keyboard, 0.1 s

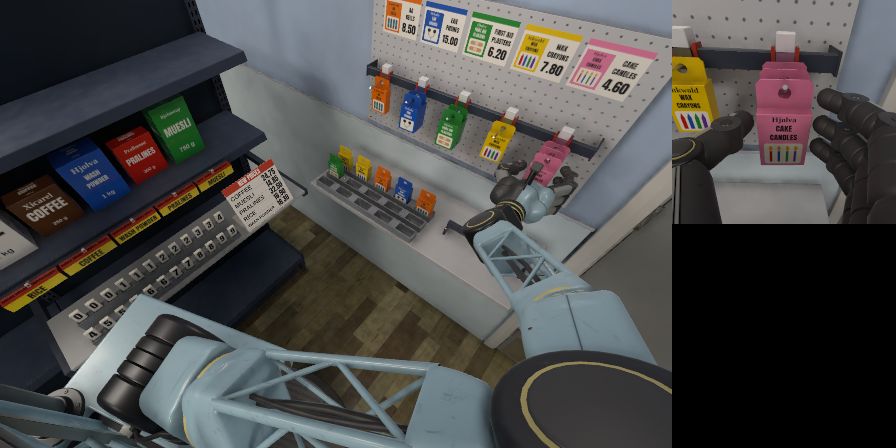R 467 531 558, 67 12 73, 74 1 -68, 63, tips 0 -44 176, 30 42 178, 0 41 178, -30 42 178. Base. Camera 835, -3 78 62, 100 4 0

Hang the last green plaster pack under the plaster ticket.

> a3 s4
